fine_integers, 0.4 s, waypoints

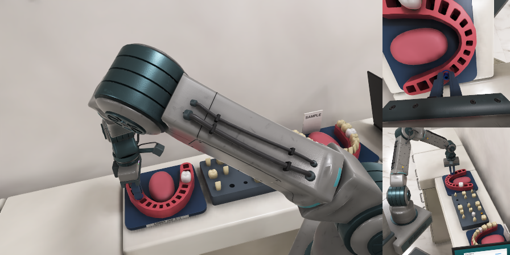R 602 18 64, 0 -1 -100, -66 76 -1, 12. Base. Camera 77 379 627, 54 -66 -52, -81 -58 -11
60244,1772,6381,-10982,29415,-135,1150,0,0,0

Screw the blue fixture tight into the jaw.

60250,1782,6370,-10920,29447,-147,0,4,0,4
